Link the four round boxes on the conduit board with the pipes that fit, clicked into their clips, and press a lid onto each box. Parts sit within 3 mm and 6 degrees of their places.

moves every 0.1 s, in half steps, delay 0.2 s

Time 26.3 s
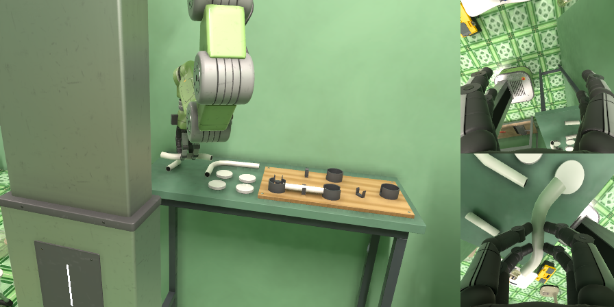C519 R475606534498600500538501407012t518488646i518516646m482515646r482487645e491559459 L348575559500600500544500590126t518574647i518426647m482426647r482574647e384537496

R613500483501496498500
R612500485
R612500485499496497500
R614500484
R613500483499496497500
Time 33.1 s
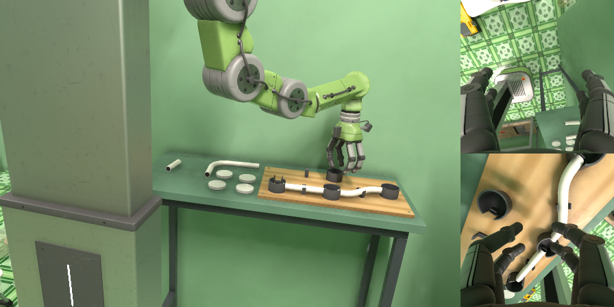C519 R587607531502600498537498407042t519472647i518529647m482529647r482471646e529547479 L348575559500600500544500590126t518574647i518426647m482426647r482574647e384537496

R402500555501520503500
R404498556501518503500
R404498556501518503500
R403498558502520501500
R403500558502520501500
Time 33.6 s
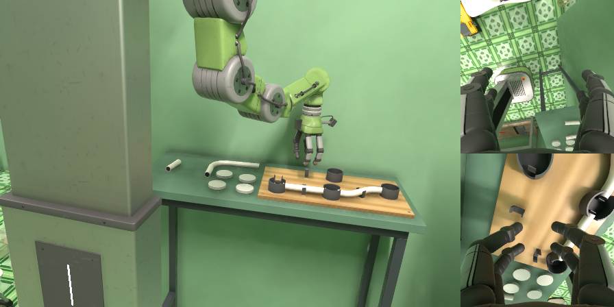C519 R561607546501600499520498402042t519471647i518529647m482529647r482471646e518550483 L348575559500600500544500590126t518574647i518426647m482426647r482574647e384537495

R403500558502518501500
R404498556501518503500
R402500555501520503500
R404500556502520501500
R404504556502520501500
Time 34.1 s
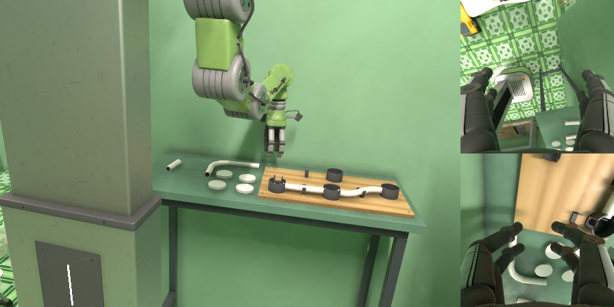C519 R537607561501600499503499400042t519471647i518529647m482529647r482471646e509550490 L348575559500600500544500590126t518574647i518426647m482426647r482574647e384537495

R410512552502518501500
R432532538502514501500
R457548524502510501500
R482536509
R497512501
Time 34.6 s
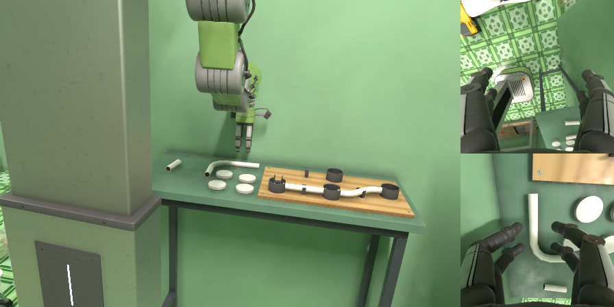C519 R515613574501600498487499401042t519471647i518529647m482529647r482471646e502549499 L347575559500600500544500590126t518574647i518426647m482426647r482574647e384537495

hold
R503498495502500501500
R502498496
hold
hold
